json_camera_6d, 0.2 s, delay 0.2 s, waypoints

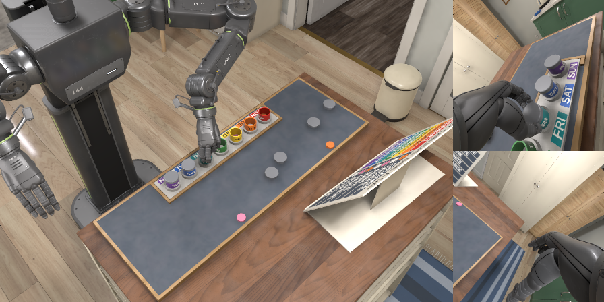R -387 90 964, 3 63 78, 67 56 -48, 81, tips 13 -10 103, 18 89 104, 3 90 105, -11 90 102, -24 88 86. L -61 8 1331, 4 63 77, -13 -76 63, 31, tips 12 -15 104, 19 -60 105, 5 -59 104, -8 -36 47, -19 -35 42. Camera 1106, -3 -63 -78
{"right": {"position": [-0.387, 0.090, 0.964], "rotation": [0.741, -0.539, 0.401, 0.671, 0.565, -0.481], "gripper": 0.081, "thumb": [0.013, -0.010, 0.103], "index": [0.018, 0.089, 0.104], "middle": [0.003, 0.090, 0.105], "ring": [-0.011, 0.090, 0.102], "little": [-0.024, 0.088, 0.086]}, "left": {"position": [-0.061, 0.008, 1.331], "rotation": [-0.991, 0.121, -0.052, -0.127, -0.765, 0.632], "gripper": 0.031, "thumb": [0.012, -0.015, 0.104], "index": [0.019, -0.060, 0.105], "middle": [0.005, -0.059, 0.104], "ring": [-0.008, -0.036, 0.047], "little": [-0.019, -0.035, 0.042]}}

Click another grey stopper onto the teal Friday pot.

{"right": {"position": [-0.386, 0.092, 0.963], "rotation": [0.741, -0.539, 0.400, 0.671, 0.566, -0.479], "gripper": 0.081, "thumb": [0.013, -0.010, 0.103], "index": [0.018, 0.089, 0.104], "middle": [0.003, 0.090, 0.105], "ring": [-0.011, 0.090, 0.102], "little": [-0.024, 0.088, 0.086]}, "left": {"position": [-0.061, 0.008, 1.331], "rotation": [-0.991, 0.121, -0.054, -0.128, -0.769, 0.626], "gripper": 0.032, "thumb": [0.012, -0.014, 0.104], "index": [0.020, -0.061, 0.105], "middle": [0.006, -0.059, 0.104], "ring": [-0.008, -0.036, 0.047], "little": [-0.018, -0.034, 0.043]}}
